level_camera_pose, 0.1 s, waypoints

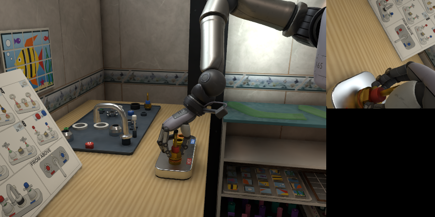R 34 338 728, 1 100 -1, -98 0 -18, 22, tips 12 22 104, 20 56 106, 6 56 105, -8 34 52. Base. Camera 396, 0 29 96, 100 -1 0
R508585432501600499402500482022t500500500i500500500m500500500r500500500 B500500500

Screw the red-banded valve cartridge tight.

R510585431500600500439500579007t503519494i498489497m499491497r500500497
